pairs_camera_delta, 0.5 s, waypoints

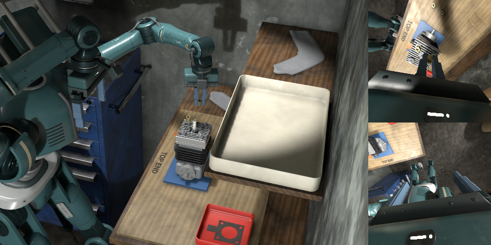R -230 -34 1229, -3 80 60, -29 56 -77, 110. L 54 -72 1703, -2 80 59, 100 -1 6, 13. Base. Camera 1240, 3 -80 -60

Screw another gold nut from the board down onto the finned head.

R: position x=+0 y=+0 z=+0 | L: position x=+5 y=+78 z=-46 rotation rx=-0.5 ry=+1.5 rz=+1.3 grip=-13 | base forward=+0 left=+0 turn_left=+0.0
